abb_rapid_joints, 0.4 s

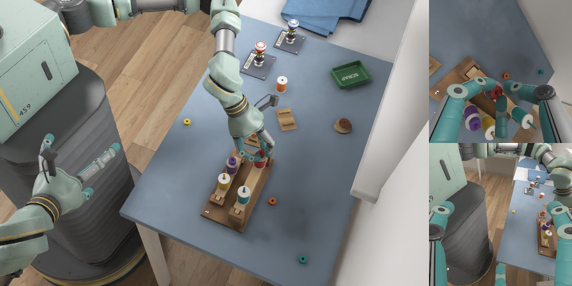R joints 60 38 -25 116 -87 107 -128, 355 -88 346, -32 84 -45, 91 14 -39, 142, tips 0 -82 147, 71 41 147, -71 41 147. L joints 89 50 -94 109 -146 83 42, 601 255 136, 54 0 -84, 84 -1 54, 17, tips 0 14 145, 16 -7 146, -16 -7 146. Torso joints 324. Camera 844 -335 1184, -29 44 -85, 83 56 0
T_ROB_R: MoveAbsJ [60.1,38.0,-25.0,115.7,-87.0,106.6,-128.1], vmax, fine, tool0;
T_ROB_R: g_MoveTo 142.1;
T_ROB_R: Set_thumb [0.0,-81.8,146.7];
T_ROB_R: Set_index [70.7,40.8,146.7];
T_ROB_R: Set_middle [-70.7,40.8,146.7];
T_ROB_L: MoveAbsJ [88.6,49.8,-93.9,108.6,-146.3,82.6,41.5], vmax, fine, tool0;
T_ROB_L: g_MoveTo 17.0;
T_ROB_L: Set_thumb [0.0,14.2,144.7];
T_ROB_L: Set_index [16.2,-7.4,145.7];
T_ROB_L: Set_middle [-15.8,-7.3,146.0];
Set_torso [323.5];

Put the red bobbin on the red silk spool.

T_ROB_L: MoveAbsJ [88.7,49.7,-93.9,108.5,-146.1,82.8,41.4], vmax, fine, tool0;
T_ROB_L: g_MoveTo 31.4;
T_ROB_L: Set_thumb [0.0,27.8,146.7];
T_ROB_L: Set_index [23.8,-13.4,146.2];
T_ROB_L: Set_middle [-23.8,-13.8,146.5];
